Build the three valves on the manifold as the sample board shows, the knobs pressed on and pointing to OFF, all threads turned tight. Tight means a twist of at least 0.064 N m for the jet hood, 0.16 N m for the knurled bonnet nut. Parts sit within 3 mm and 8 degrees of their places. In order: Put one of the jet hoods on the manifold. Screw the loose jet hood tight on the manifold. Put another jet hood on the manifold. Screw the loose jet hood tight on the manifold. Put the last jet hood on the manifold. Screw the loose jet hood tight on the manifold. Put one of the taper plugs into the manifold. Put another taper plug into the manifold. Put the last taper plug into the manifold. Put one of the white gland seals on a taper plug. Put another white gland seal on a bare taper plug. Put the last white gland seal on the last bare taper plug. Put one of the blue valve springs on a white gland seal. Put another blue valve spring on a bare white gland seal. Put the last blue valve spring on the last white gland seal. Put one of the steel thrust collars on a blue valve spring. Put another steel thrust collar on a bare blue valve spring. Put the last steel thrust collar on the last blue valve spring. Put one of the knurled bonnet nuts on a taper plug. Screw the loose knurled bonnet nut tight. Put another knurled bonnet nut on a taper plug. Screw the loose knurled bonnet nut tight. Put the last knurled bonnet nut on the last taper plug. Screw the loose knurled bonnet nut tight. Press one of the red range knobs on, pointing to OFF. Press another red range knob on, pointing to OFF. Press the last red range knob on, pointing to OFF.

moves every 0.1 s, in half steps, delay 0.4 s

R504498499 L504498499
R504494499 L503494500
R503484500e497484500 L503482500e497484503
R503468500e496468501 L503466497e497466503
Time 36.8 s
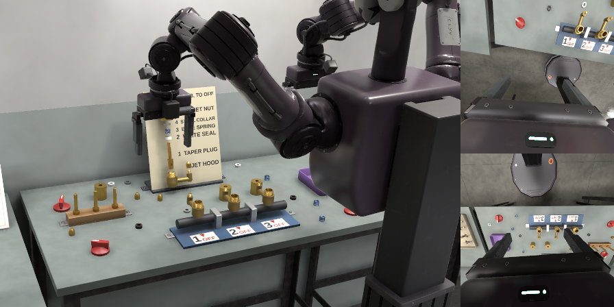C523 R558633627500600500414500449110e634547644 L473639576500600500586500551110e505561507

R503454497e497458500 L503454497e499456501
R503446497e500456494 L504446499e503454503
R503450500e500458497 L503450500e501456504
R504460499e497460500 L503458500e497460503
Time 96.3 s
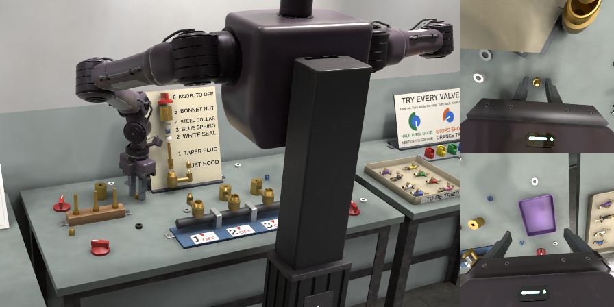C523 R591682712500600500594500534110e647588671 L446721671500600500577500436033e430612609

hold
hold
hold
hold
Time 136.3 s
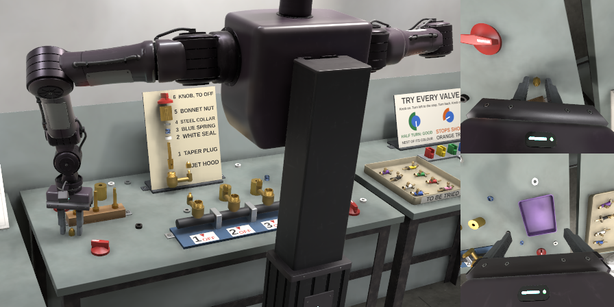C523 R591682712500600500594500534110e647588671 L410721614500600500400500502033e415595564

hold
hold
hold
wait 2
L501500499500500500495
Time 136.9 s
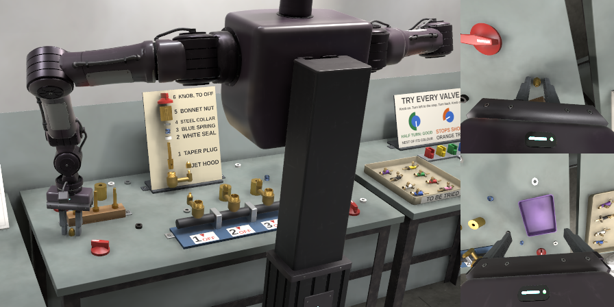C523 R591682712500600500594500534110e647588671 L410721614500600500400500502016e415595564

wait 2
L504486499500484500500
L510470502500468500500e499486493
L521460505500462500500
L535456511500462500500
L550458516500462500500
L560460520500462500500
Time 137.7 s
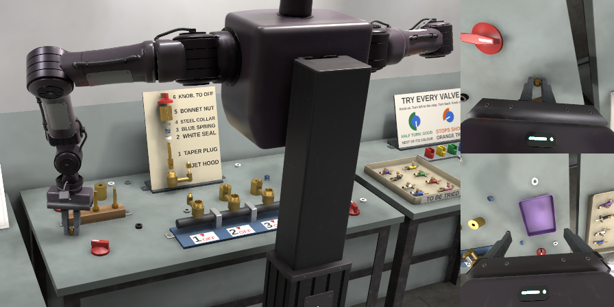C523 R591682712500600500594500534110e647588671 L411719614500600500400500493016e415594563

L567464522500464500500
L570468522499464499500
L571474523499462499500
L573478522500462500500
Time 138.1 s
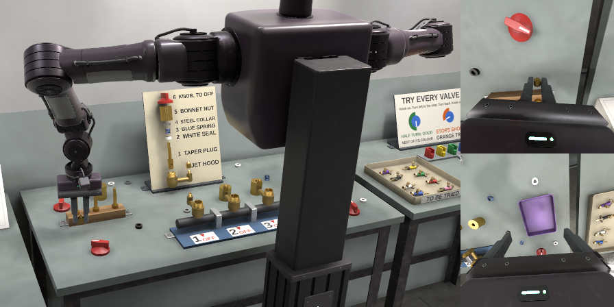C523 R591682712500600500594500534110e647588671 L418711617500600501405500468016e416592560

L574478523500462500500
L574480523500462500500e499506551
L574482523500462500500e500506558
L574484523500462500500e502510561
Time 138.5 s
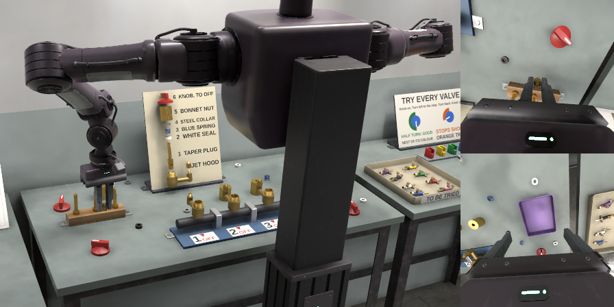C523 R591682712500600500594500534110e647588671 L433705622500600500418500443016e415592563

L574486523499462499500e505514564
L574488523499462499500e511516570
L574488523500462500500e515518571
L574488523500462500500e518518571
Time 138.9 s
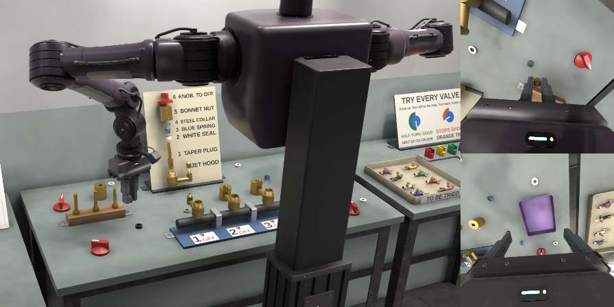C523 R591682712500600500594500534110e647588671 L449700628500600500437500422016e415594573

L574492523500460500500e523518574
L571492523500460500500
L562494519500462500500
L552498514500462500500
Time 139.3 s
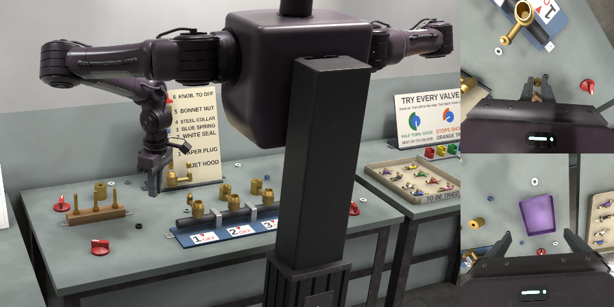C523 R591682712500600500594500534110e647588671 L465697634500600500462500408016e417597587

L538502511501462499500e521498543
L524504508501458499500e519492535
L511502503500436500500e508504514
L503500497500412500500e504510502
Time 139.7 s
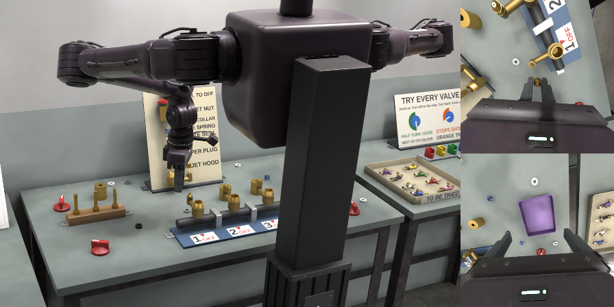C523 R591682712500600500594500534110e647588671 L481696639500600500490500400016e422601602

L499498496500402500500e500494503
L499498496500400500500
L500500497500402500500e500508497
L499500499500408500500e501494504
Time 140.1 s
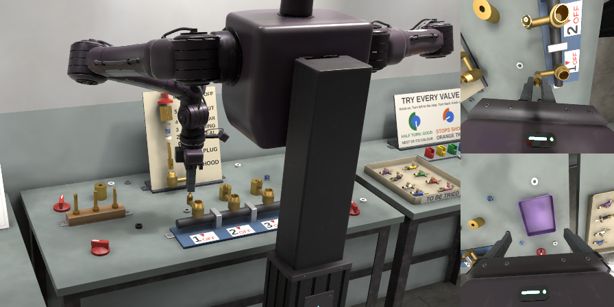C523 R591682712500600500594500534110e647588671 L487697641500600500528500404016e426602609

L499498499500442500500
L499498499500480500500
hold
hold
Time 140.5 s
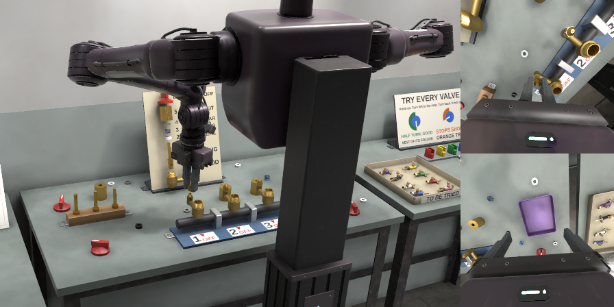C523 R591682712500600500594500534110e647588671 L487697641500600500585500448016e426602609

L500500497
hold
hold
L499500496
hold
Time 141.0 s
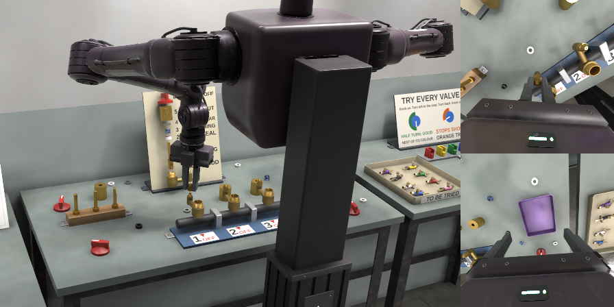C523 R591682712500600500594500534110e647588671 L487697641500600500596500472016e426601609

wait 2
L499504496500498500500
L499508496e500498503
L500512497
L499514499
L499514499
L500510497
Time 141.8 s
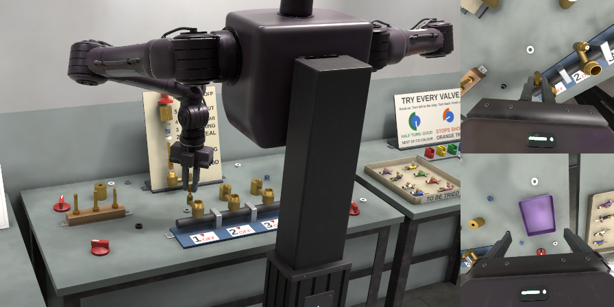C523 R591682712500600500594500534110e647588671 L487698641500600499596500472016e426602609

L499506496
hold
hold
L499504496500546500500
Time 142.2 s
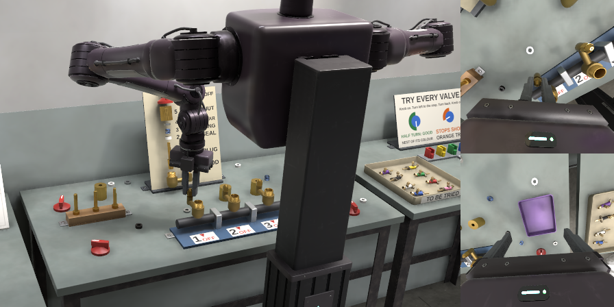C523 R591682712500600500594500534110e647588671 L487700641500600500596500473016e426603610

L499504496501590499500
L499504496500604500500e502480514
L499504496500606500500
L499504496500608500500
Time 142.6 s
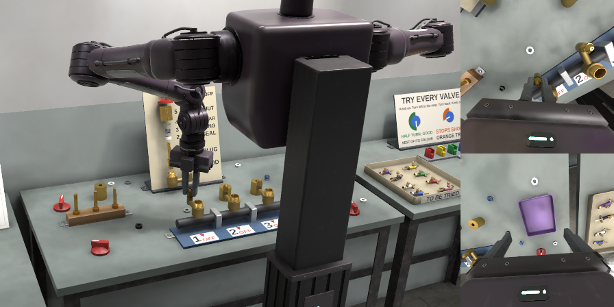C523 R591682712500600500594500534110e647588671 L487700641500600500595500468016e426603610

L499504496500608500500e508478517
L499504496500606500500
L499504496500606500500
L499504496500608500500e509476519
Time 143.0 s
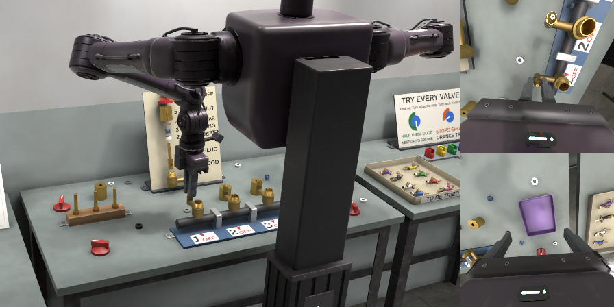C523 R591682712500600500594500534110e647588671 L487700641500600500545500411016e427599612

L499504496500608500500
L499504496500606500500
L499504496500606500500
L499502496500608500500e504492507
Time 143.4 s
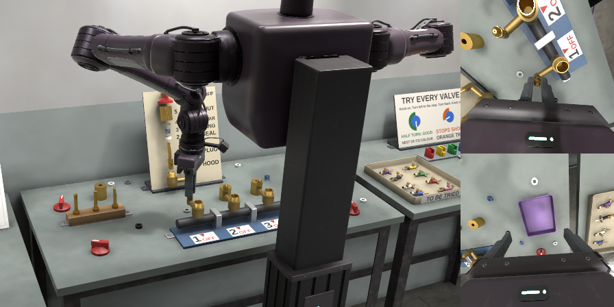C523 R591682712500600500594500534110e647588671 L487700641500600500467500406016e428594615

L499502496500608500500
L499502496500606500500e504498504
L499502496500608500500e501502501
L499502496500608500500e500504500
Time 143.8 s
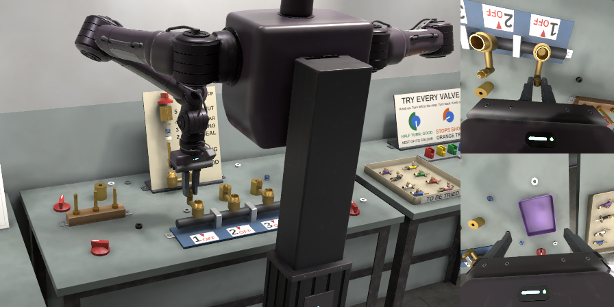C523 R591682712500600500594500534110e647588671 L487700641500600500409500459016e430589618

L499502496500606500500e501502501
L499502496500606500500
L499502496500608500500e499500501
L499502496500608500500e496504498
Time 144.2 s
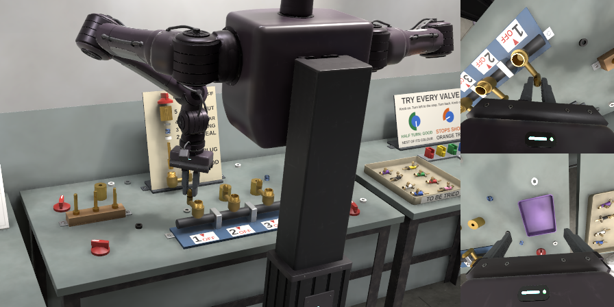C523 R591682712500600500594500534110e647588671 L487700641500600500407500537016e430588619

L499502496500606500500e497508497
L499502496500606500500
L499502496500606500500
L499500496500608500500
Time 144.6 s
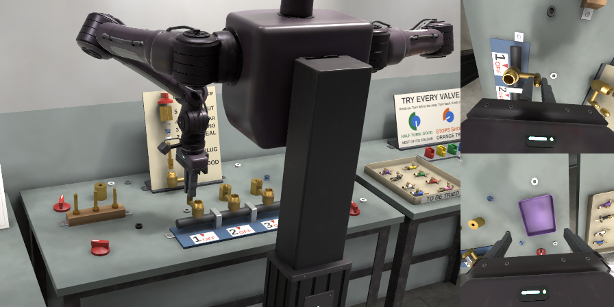C523 R591682712500600500594500534110e647588671 L487701641500600500462500593016e431588619

L499500496500600500511
L499500496500562500500
hold
hold
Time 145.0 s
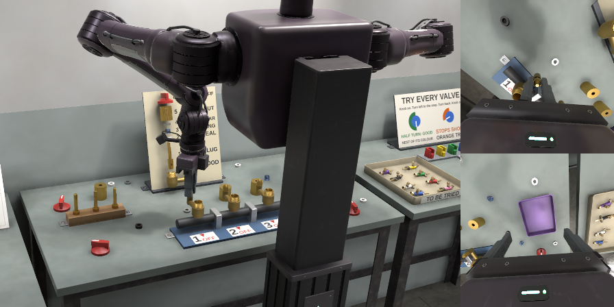C523 R591682712500600500594500534110e647588671 L487701641500600500540500592016e431586620

L499500499500500500500
hold
hold
hold
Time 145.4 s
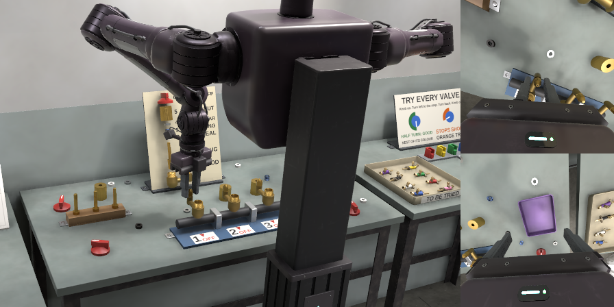C523 R591682712500600500594500534110e647588671 L487701641500600500571500570027e433583622

hold
L500498497500456500500
L500498497500410500500
L499500499500394500500
L499500499500394500500
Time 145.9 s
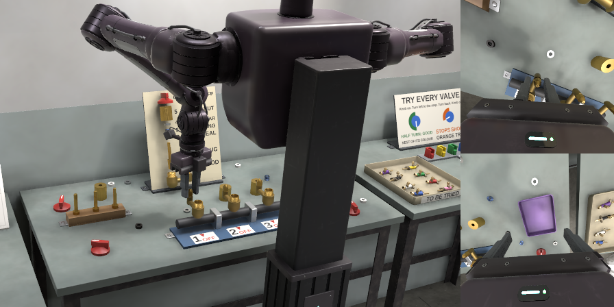C523 R591682712500600500594500534110e647588671 L487701641500600500571500570027e433583622

L497500497500394500500
L500500497501394501500e490518490
L500498497501394501500
L500498497500394500500
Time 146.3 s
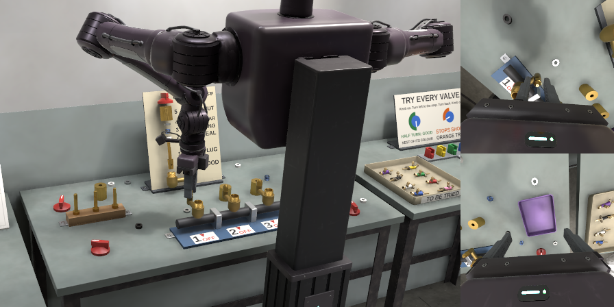C523 R591682712500600500594500534110e647588671 L487701641500600500516500599027e431587619

L500500497500394500500
L499500499500394500500
L499500499501394499500
L500498497500394500500e496516490
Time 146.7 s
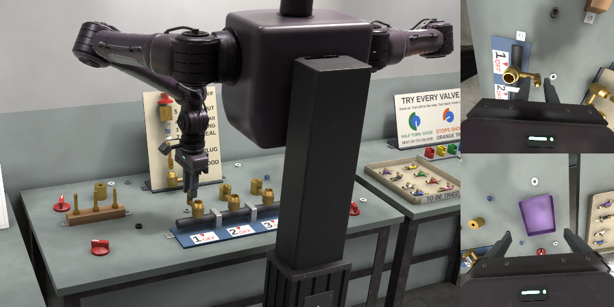C523 R591682712500600500594500534110e647588671 L487701641500600500432500573027e428594615

L500498497500394500500
L500500497500396500500
L500500497500394500500
L499498499500394500500
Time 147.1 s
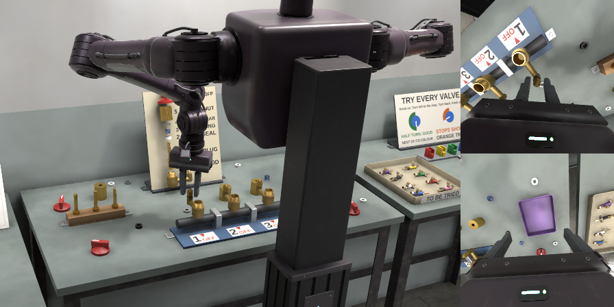C523 R591682712500600500594500534110e647588671 L487701641501600500401501511027e427598612

L499498499500394500500e502516493
L499500496500396500500
L500500497500394500500
L499498499500394500500
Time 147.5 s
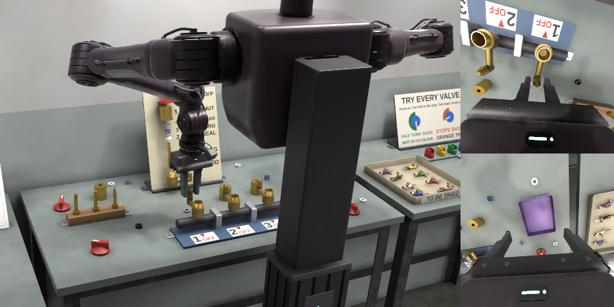C523 R591682712500600500594500534110e647588671 L487700641501600500423500436027e426602609

L500500497500394500500e503502503
L500500497500394500500e503492509
L499498499500396500500
L500498497500394500500e501500501
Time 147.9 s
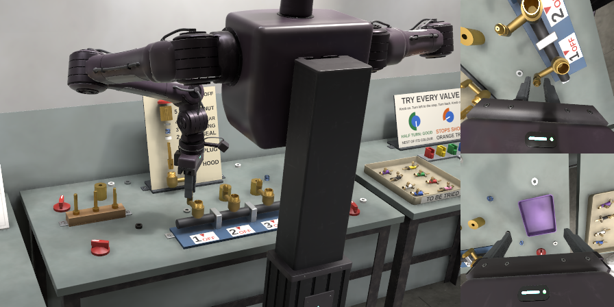C523 R591682712500600500594500534110e647588671 L487700641500600500502500400027e426607606

L499500496500394500500e501492507
L499500499500402500500
L500498497499438499500
L500498497
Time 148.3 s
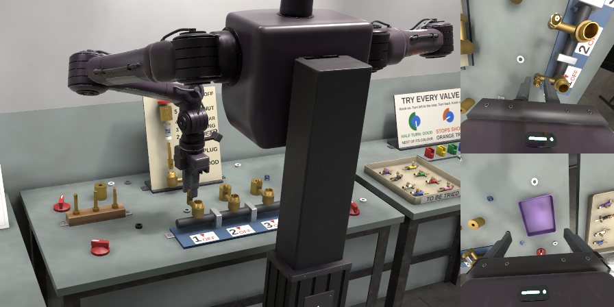C523 R591682712500600500594500534110e647588671 L487700641500600500566500425027e426607606

L500500497500498500500
L500500497500500500483
hold
hold
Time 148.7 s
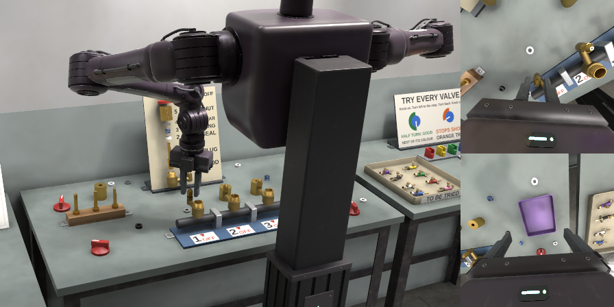C523 R591682712500600500594500534110e647588671 L487700641500600500596500474027e426607606

hold
hold
hold
L500498497500508500500
L500498497500546500494
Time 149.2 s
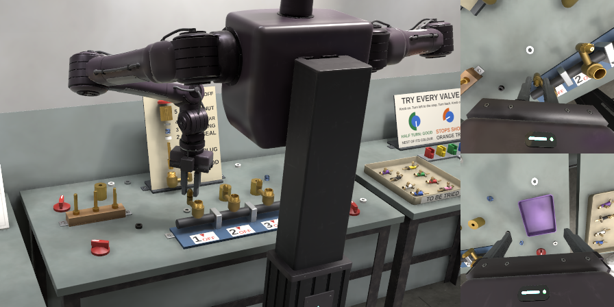C523 R591682712500600500594500534110e647588671 L487700641500600500596500474017e426607607

L500498497501586499504
L500498497501602499500e500480511
L500498497500606500500
L500498497500606500500
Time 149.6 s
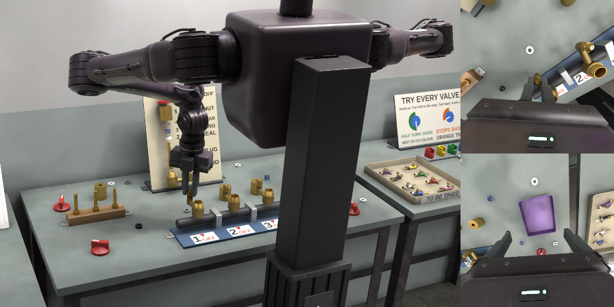C523 R591682712500600500594500534110e647588671 L487700641500600499594500467015e426607607

L500498497500604500500e501478513
L500498497501606499500
L500498497501606499500
L500498497500606500500e504478516
